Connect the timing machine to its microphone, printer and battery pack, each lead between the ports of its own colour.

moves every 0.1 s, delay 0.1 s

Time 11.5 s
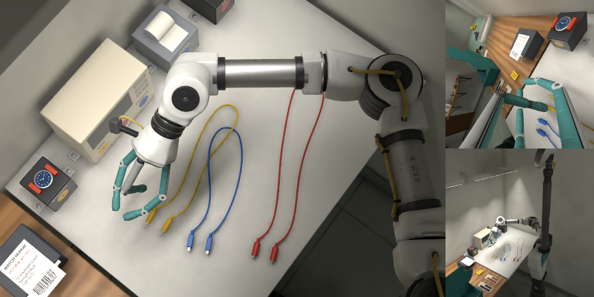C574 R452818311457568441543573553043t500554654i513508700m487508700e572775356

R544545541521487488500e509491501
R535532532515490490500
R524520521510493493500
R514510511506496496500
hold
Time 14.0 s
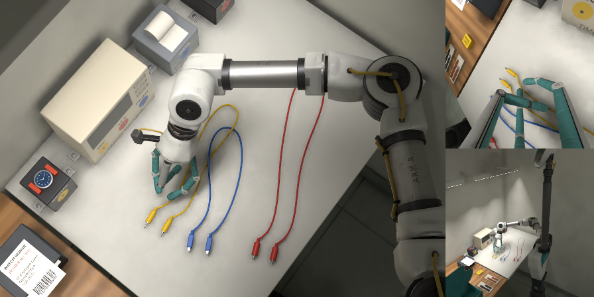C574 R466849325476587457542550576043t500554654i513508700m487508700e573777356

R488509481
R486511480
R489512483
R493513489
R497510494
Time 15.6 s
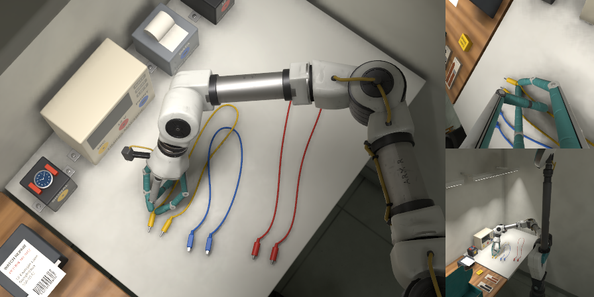C574 R461855318476587456541550576032t500554654i507498696m493501697e567780355

Rm513497495
hold
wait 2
R500498498
R500497498
R500495498
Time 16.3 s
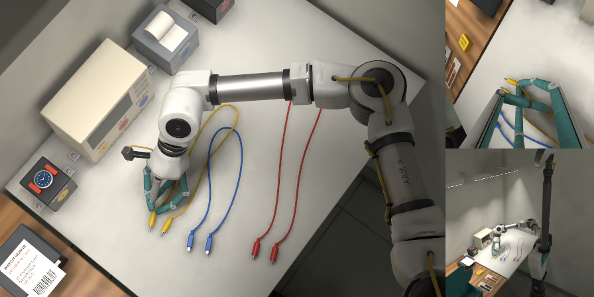C574 R461855318476587456541550576032t500554654i506499697m492502697e567780355

R500493499
R501490499
R501487499e502493501
R500479500500503500500
R500471501500507500500
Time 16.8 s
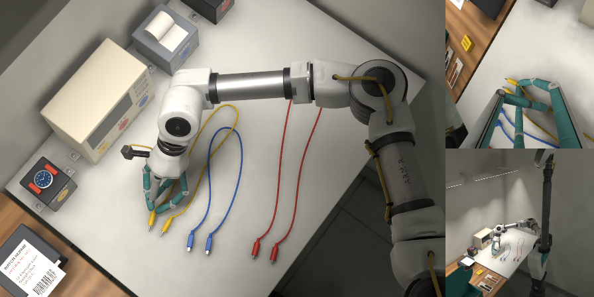C574 R461852318476587456541550576032t500554654i506499697m492502697e567779356

R499466503500512501500
R499468503500517501500
R498477505500522501500
R498487505500525500500
R498494505499526500500
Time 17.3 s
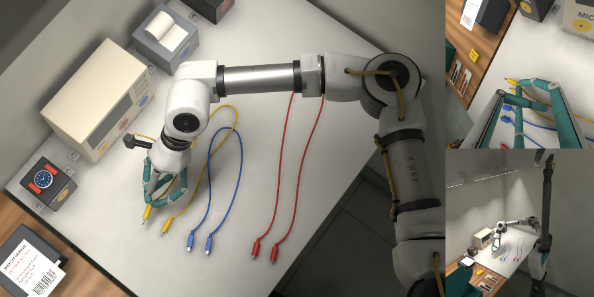C574 R461842320470587460551550570032t500554654i506499697m492502697e572774357

R498498504499526500500
R498499504500526501500
R497500504500527501500e513491501
R497499504500527501500
R497500504500527500500
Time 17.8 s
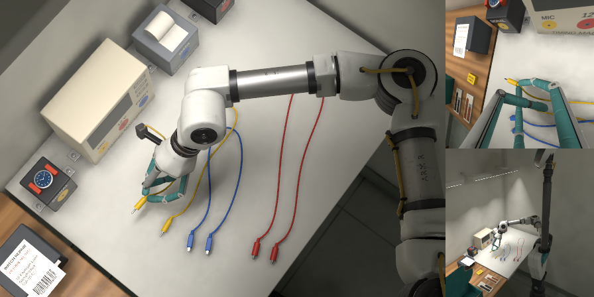C574 R459841324457586474573551546032t500554654i506499696m492502697e578771357

R497499504500527500500
R497499504500527500500
R497499503500527501500
R496499504500527501500
R496499504501527501500
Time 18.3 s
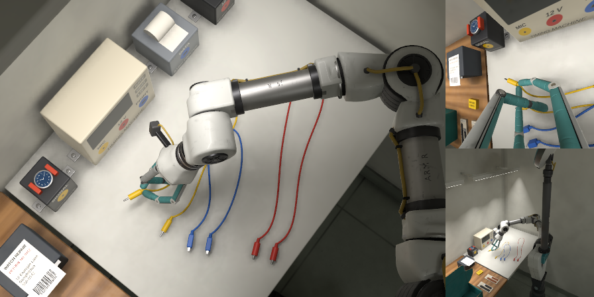C574 R457841327450586491584551517032t500554654i506499696m492502697e578767357

R496500503501527500500
R495499504500527500500
R495499503500527500500e481492498
R495499504500527500500e481492498
R495499504500527500500e478491497
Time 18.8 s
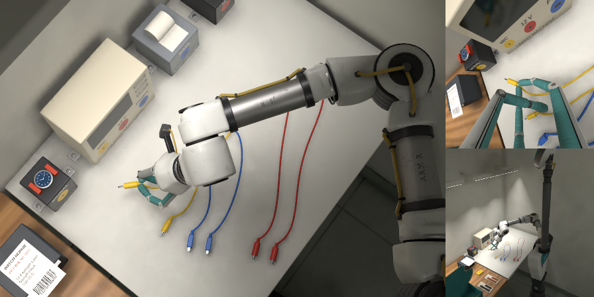C574 R455841330449586509584552486032t500554654i506499696m492502697e573764357

R495499504501527501500
R495500504501527501500
R494500504501527501500
R494499504500526500500
R494500504500525500500
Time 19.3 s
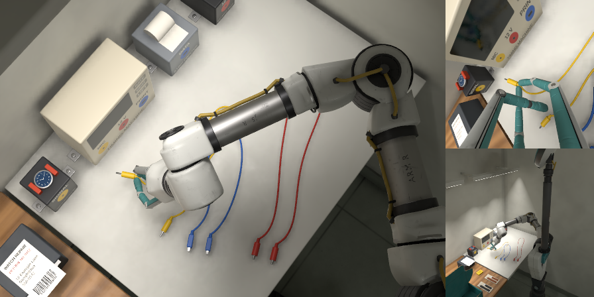C574 R453842333455585527574552457032t500554654i506499696m492502697e563762355

R493500505500523500500
R490503507500520500500
R486506509500517500500
R484509511501514500500
R484509511501511501500e481505494
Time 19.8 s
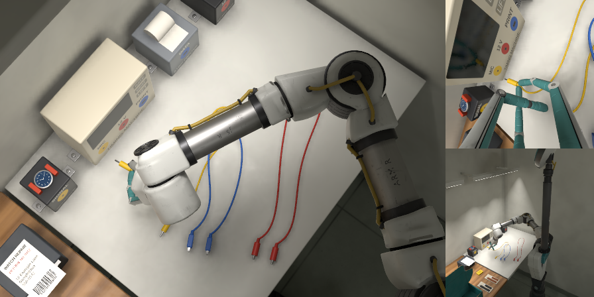C574 R451843337465585539557552437032t500554654i506499696m492502697e551762352

R488506507e488502496
hold
hold
hold
hold
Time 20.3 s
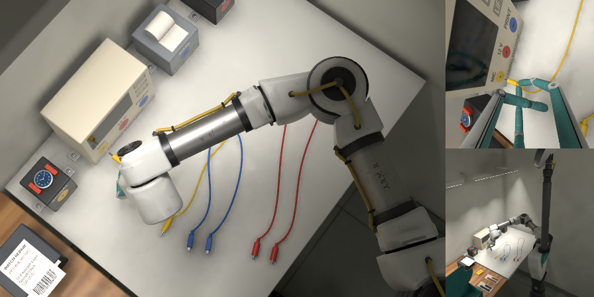C574 R446845340468585542551553432032t500554654i506499696m492502697e546763350

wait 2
R497499502501501500500
R493498505501502501500
R491498506
R492498504
R494498503
